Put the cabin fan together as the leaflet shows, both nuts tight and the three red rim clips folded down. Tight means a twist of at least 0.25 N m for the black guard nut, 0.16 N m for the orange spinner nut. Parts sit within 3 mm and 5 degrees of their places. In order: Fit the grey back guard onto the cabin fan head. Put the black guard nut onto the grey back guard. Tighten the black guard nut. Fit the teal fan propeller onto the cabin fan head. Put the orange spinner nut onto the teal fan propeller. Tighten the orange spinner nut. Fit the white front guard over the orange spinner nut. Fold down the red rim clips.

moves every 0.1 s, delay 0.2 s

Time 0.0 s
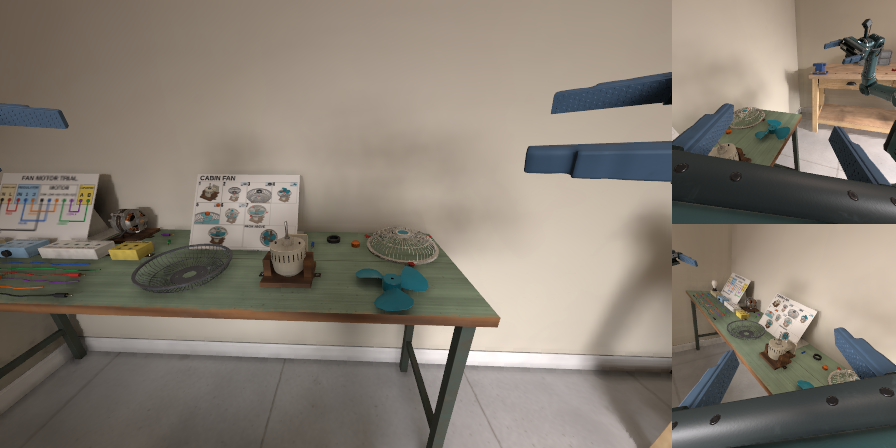C521 R544498312430508571562458566110e621557262 L418499315592506538534533412110e366564264 E507521

hold
R500498500 L500498500
R500493500e500493500 L500493500e500493500
R500486500e500486499 L500486500e500486500
R500479500e500479500 L500479500e500479500
R500475500e499475502 L500475500e499474499
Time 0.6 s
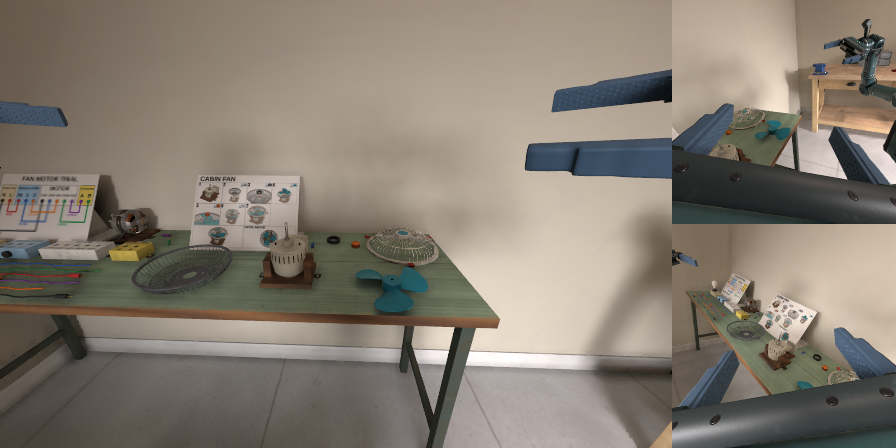C521 R544498312430508571562458566110e621558263 L418498315592506538534533412110e366564263 E507521

R500473500e499474503 L500473500e498473499
R500478500e499478502 L500478500e499478499
R500483500e500483500 L500482500e500483500
R500484500e500483499 L500484500e501484500
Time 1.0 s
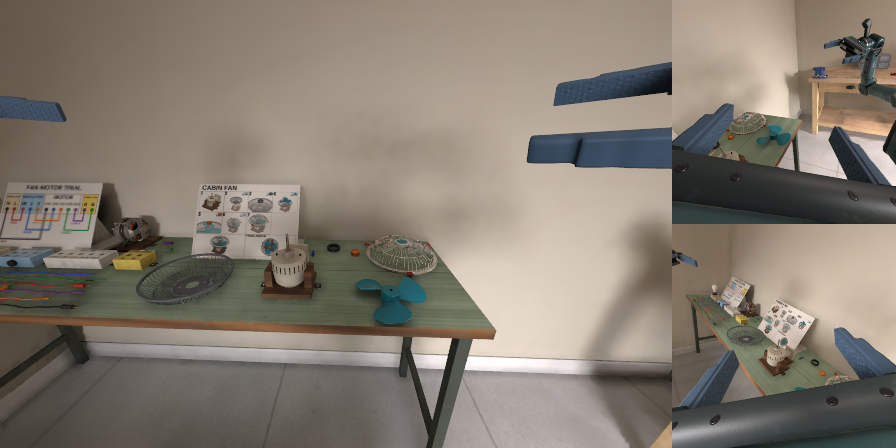C521 R544496312430508571562458566110e621557263 L418496315592506538534533412110e366563263 E507521

R500480500e500480499 L500481500e500481500
R500479500e500479500 L500479500e500480500
R500481500e500481500 L500480500e500481501
R500483500e500483500 L500483500e500483500
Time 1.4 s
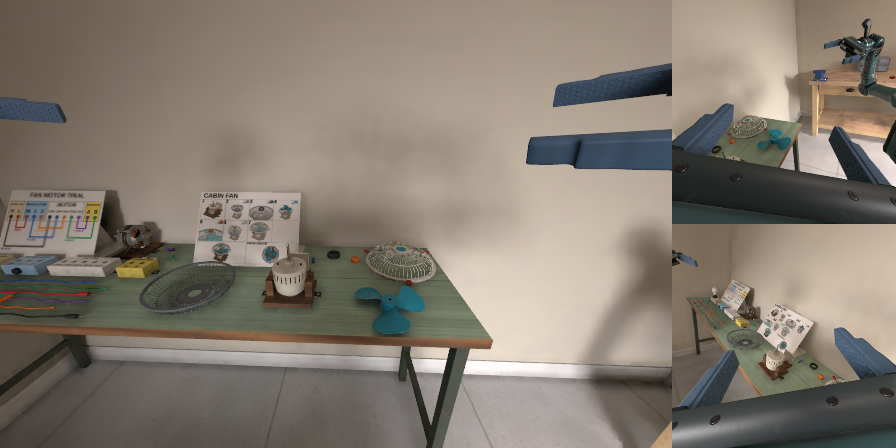C521 R544496312430508571562458566110e621557263 L418497315592506538534533412110e366563263 E507521

R500483500e500483500 L500483500e500483500
R500483500e500483499 L500483500e500483500
R500484500e500484498 L500484500e501485501
R500488500e501487496 L500489500e503490502
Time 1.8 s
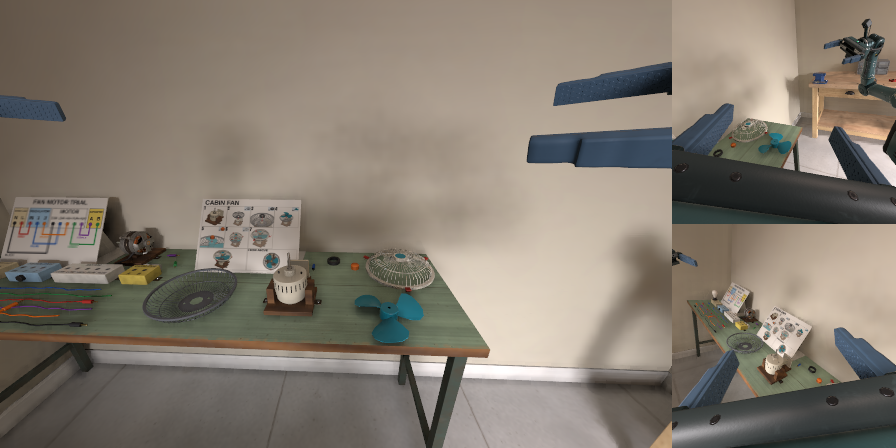C521 R544496312430508571562458566110e621557263 L418497315592506538534533412110e366563263 E507521

L500495500
R500499500
hold
hold
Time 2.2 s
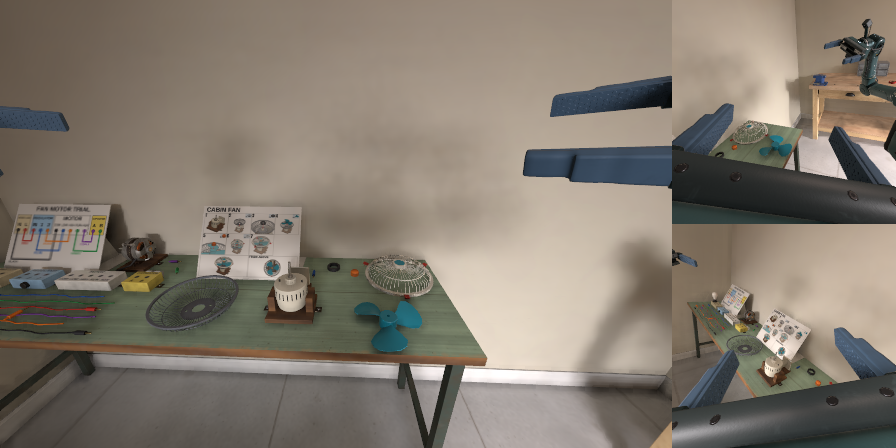C521 R544499312430508571563458566110e621558262 L418499315592506538534533412110e367565264 E507521

hold
R504512505491504499500
R509525510483507499500
R514534513480509499500
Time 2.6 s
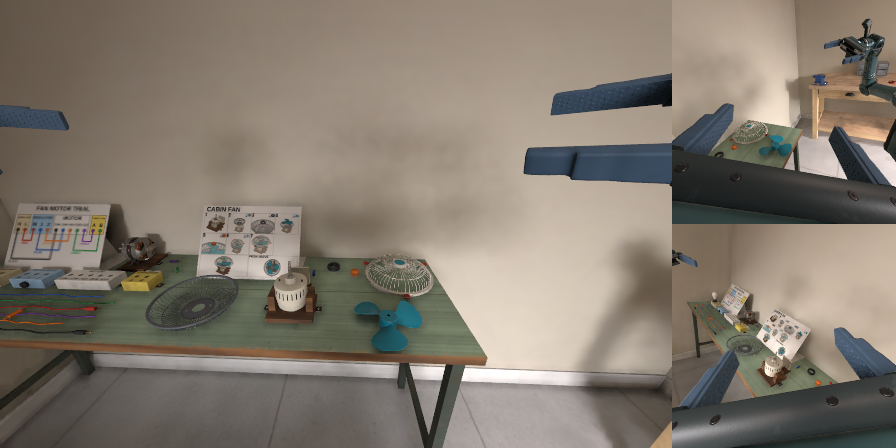C521 R544499312431509572563459566110e621558262 L418499315592506538534533412110e366564264 E507521

R516541515480510498500
R518547517480511498500
R519550519481512498500
R520550519482513498500
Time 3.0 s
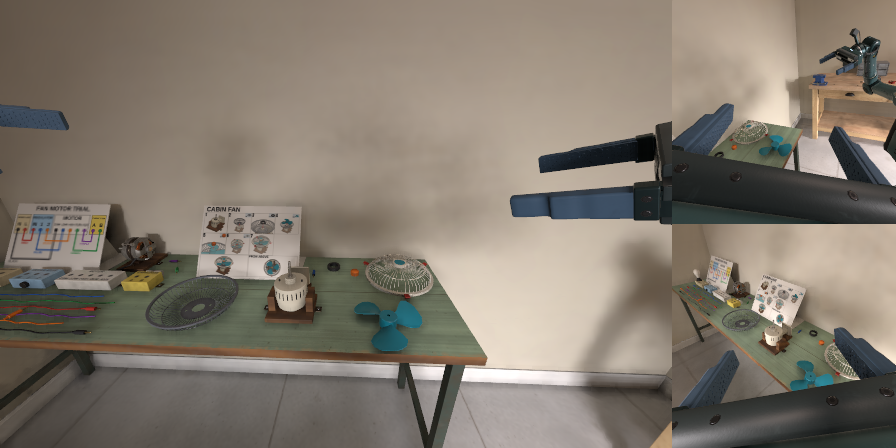C521 R550515318441532574571477566110e623556258 L418499315592506538534533412110e366564264 E507521

R520550518482514498500
R520550518482514499500
R520550518483515498500
R520550518484515498500
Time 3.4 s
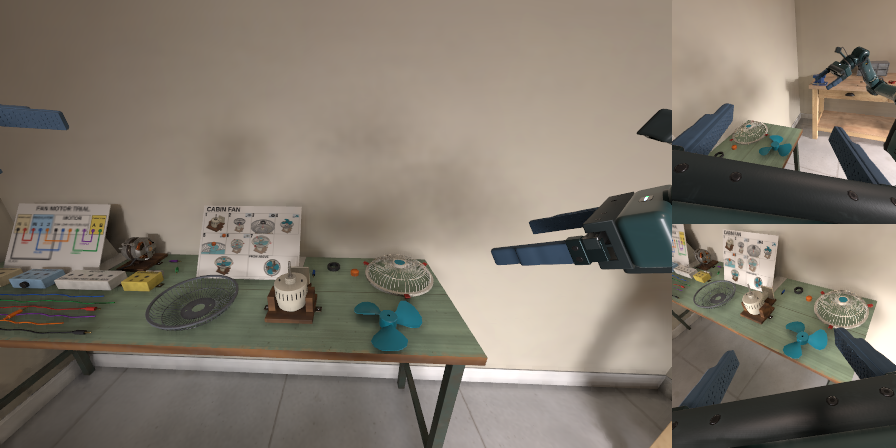C521 R559537325457554573583492555110e625559252 L418499315592506538534533412110e366564264 E507521

R519547517485516498500
R517542514485517497500
R515536512486517496500
R513529509487517497500
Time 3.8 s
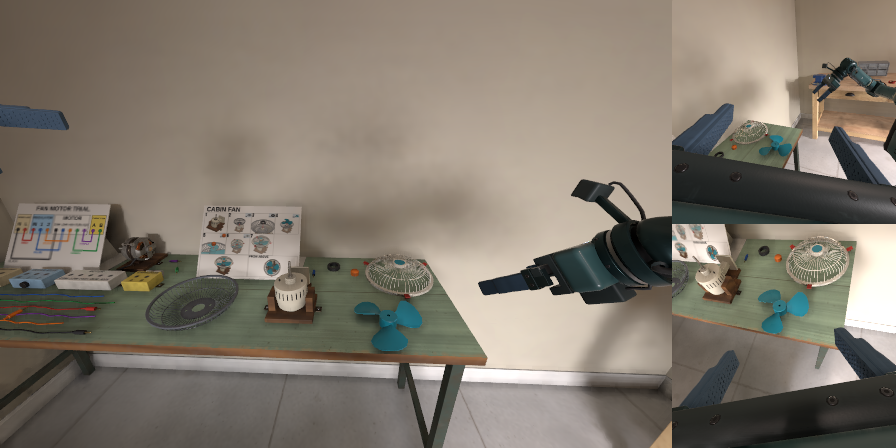C521 R567558333475571565594501535110e624561252 L418499315592506538534533412110e366564264 E507521

R511522506488516497500
R506512503492511497500
R502504501
hold
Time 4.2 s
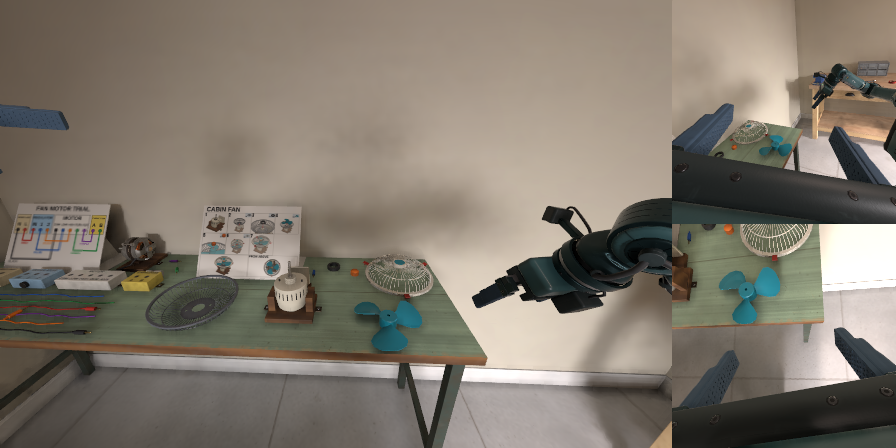C521 R572570336493583555599501512110e621563260 L418499315592506538534533412110e366564264 E507521

hold
hold
hold
L500501502499500500500
L500503507496498499500
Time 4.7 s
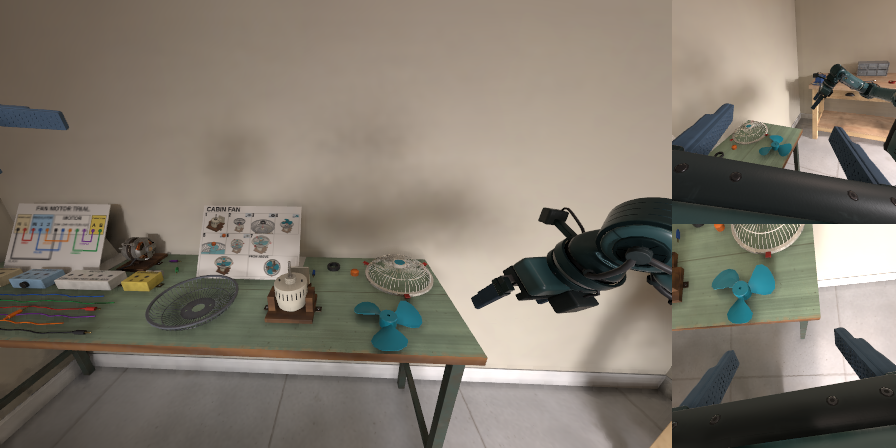C521 R573570336495584554599500511110e620563261 L418499315592506538534533412110e366564264 E507521

L500507513491496498500e500500501
L500511520487495498500e501500504
L500515527483493497500e501499504
L499520532479491496500e501500503
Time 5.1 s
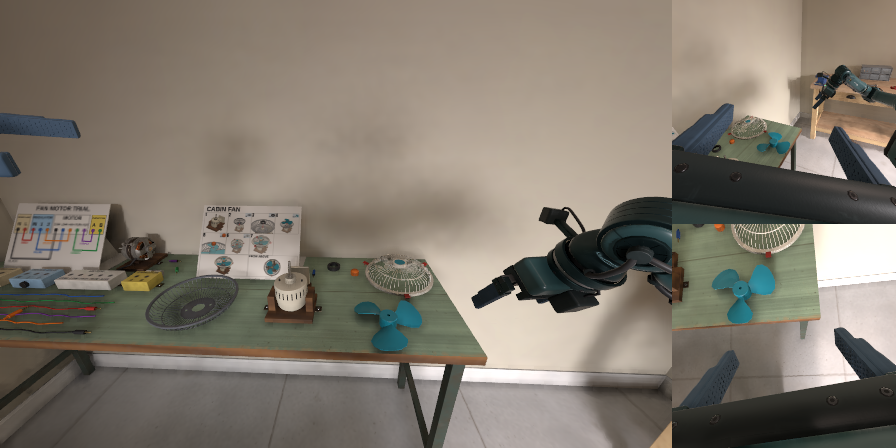C521 R573570336495584554599500511110e620563261 L418501319591508540538524410110e366564264 E507521

L498526537476488495500e501499504
L498531541473486495500e501499504
L497537543470484495500e501498504
L495543544469481494500e501498504
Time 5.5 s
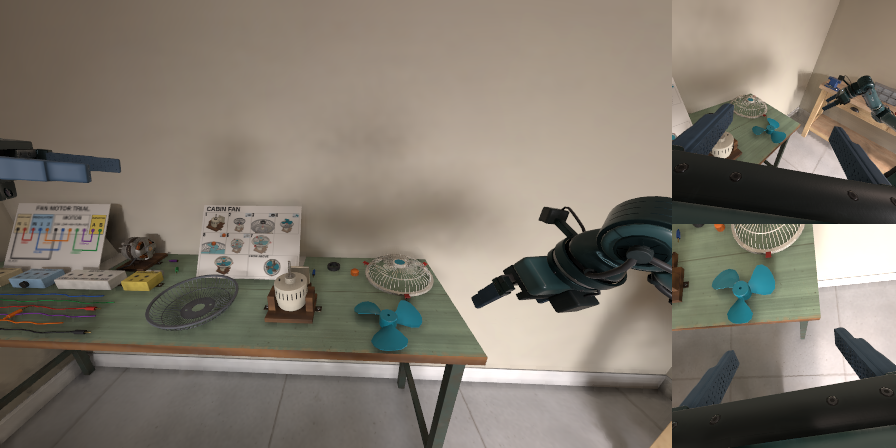C521 R573570336495584554599500511110e620563261 L418511334585518549551492414110e367564265 E507521

L493549544468478494500e501499504
L490555543468476494500e501499504
L487559540468474494500e501498504
L485562537470472494500
